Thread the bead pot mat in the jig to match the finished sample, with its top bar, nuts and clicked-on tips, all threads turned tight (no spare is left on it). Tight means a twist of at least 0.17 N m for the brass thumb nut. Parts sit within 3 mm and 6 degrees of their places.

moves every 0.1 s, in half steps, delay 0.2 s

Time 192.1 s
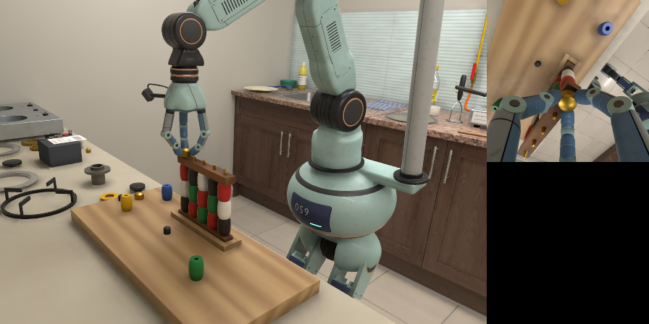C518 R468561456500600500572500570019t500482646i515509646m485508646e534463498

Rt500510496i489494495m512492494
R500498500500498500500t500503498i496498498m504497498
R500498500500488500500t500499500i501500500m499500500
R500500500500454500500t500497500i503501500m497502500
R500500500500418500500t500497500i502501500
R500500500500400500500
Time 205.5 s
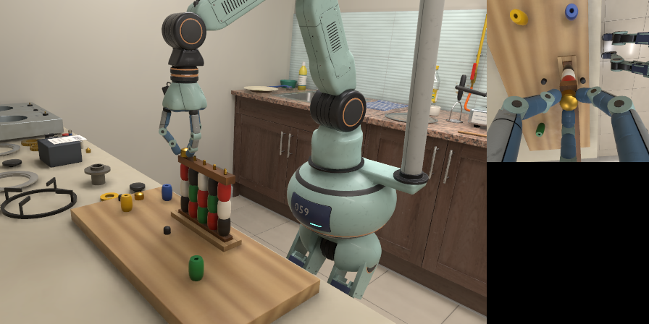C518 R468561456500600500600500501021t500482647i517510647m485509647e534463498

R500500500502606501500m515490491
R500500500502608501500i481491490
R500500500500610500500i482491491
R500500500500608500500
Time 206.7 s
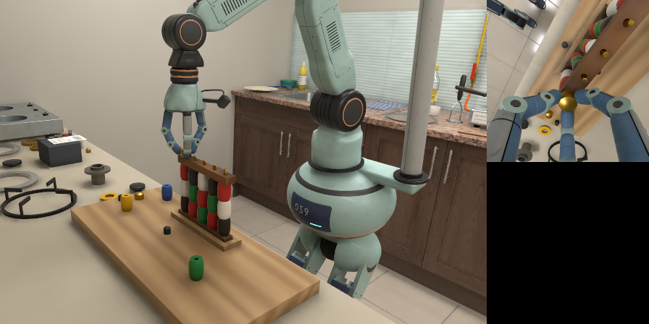C518 R468562456500600500422500437019t500482646i515509646m485508646e534463498

R501500498500610500500
R500498500500608500500
R500498500500608500500
R500500500500606500500
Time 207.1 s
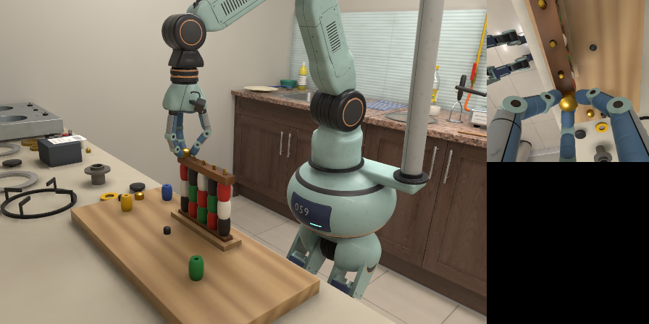C518 R468562456500600500401500514019t500483646i515510646m485508646e534463498

R500500500501608498500
R500498500503610500500i483489491m516492491
R500498500502610501500
R502498501500608500500
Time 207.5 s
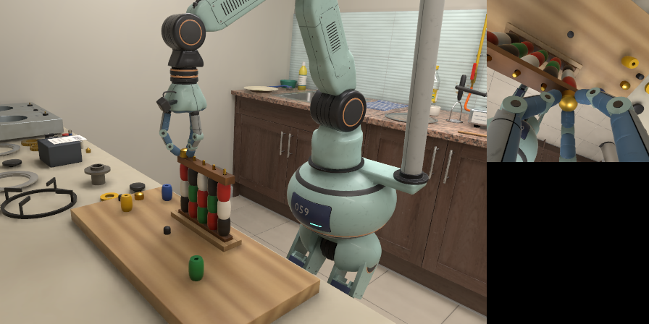C518 R468562456500600500442500582019t500483646i516510647m486508646e534463498

R502498501500610500500
R500498500502608501500
R500498500502610501500
R499498502500602500500
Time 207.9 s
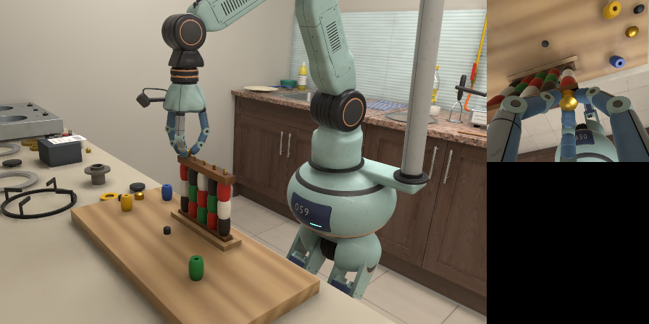C518 R468562456500600500520500598019t500482646i516509647m486509646e534463498

R499498502500562500500i482491490m515490491
R500498500500522500500
R500498500t500511495i484493492m513491493
Rt500512495i483492491m514491492
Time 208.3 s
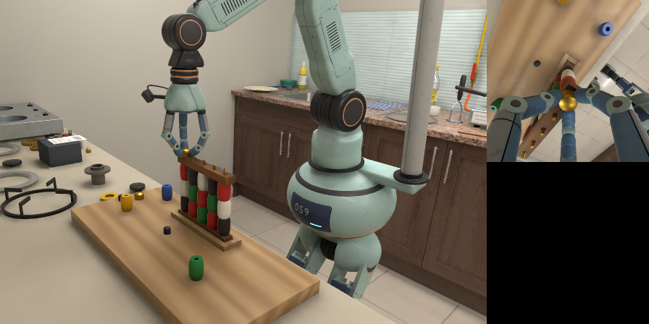C518 R468562456500600500572500570019t500483646i516509647m486509646e534463498

Rt500509496i487494493m511494494
hold
hold
Ri487493494
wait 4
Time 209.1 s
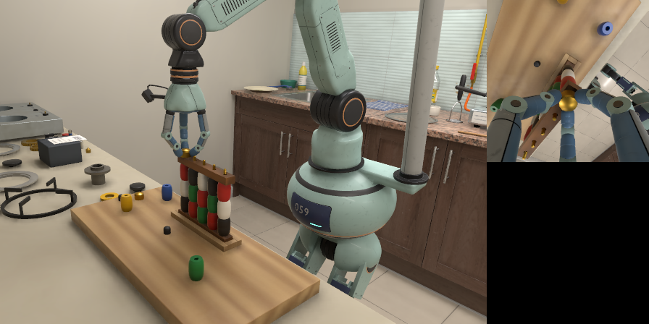C518 R468562456500600500571500570019t500482646i516510647m485508647e534463498

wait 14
R499496502500498500500t500507497i490494495m509496495
R499496502500490500500t500502499i497498499m503498499
R500498500500452500500t500499500i501501500m499500500
R500498500500414500500t500497500i503501500m498502500
R500498500498396499500t500496500i504502500m497503500
R500498500498394499500i503501500
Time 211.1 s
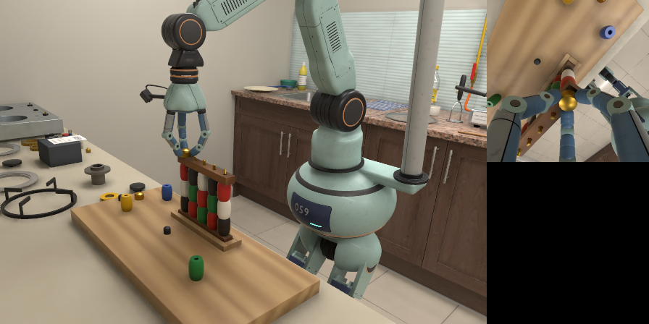C518 R468561456500600501560500580022t500481647i516511647m483508647e534463498

R500500500500392500500
R502500501500394500500
R502500501498394499500
R500500500498394499500
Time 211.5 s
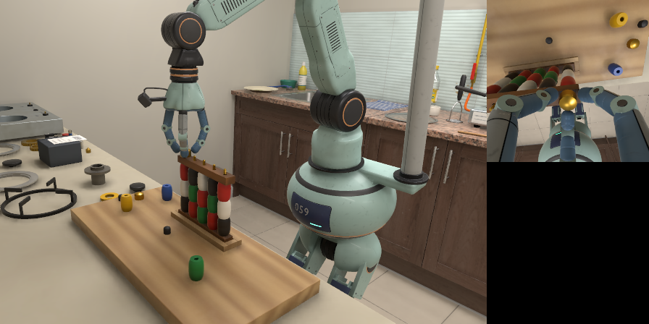C518 R468561456500600501484499599029t500477647i520512647m481511647e534463498

R500500500500392500500
R500500500500392500500
R500500500498392499500
R500500500498394499500
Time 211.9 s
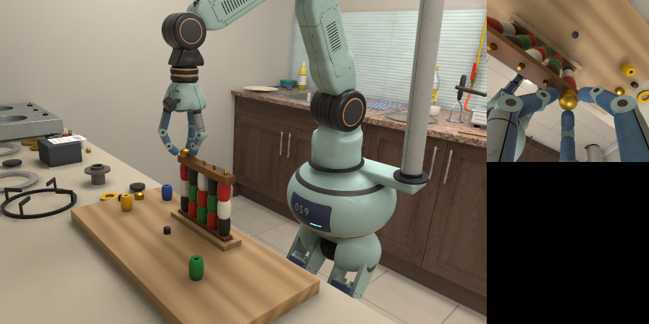C518 R468561456500600501418500557030t500477647i520512647m480511647e534463498

R500500500500394500500
R500500500500392500500
R498500499500394500500
R498500499498392499500
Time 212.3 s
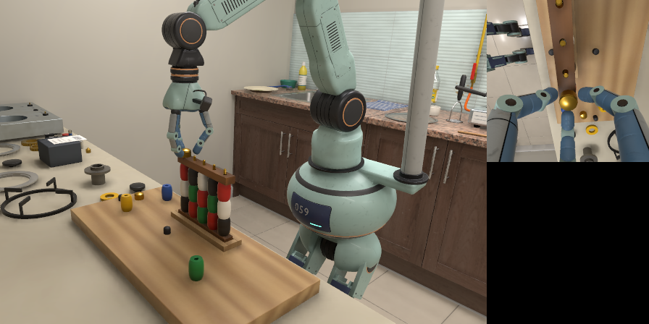C518 R468561456500600500402500478030t500477647i520512647m480511647e535463498

R500500500498394499500
R500500500500396500500
R500500500500394500500
R500500500500392500500
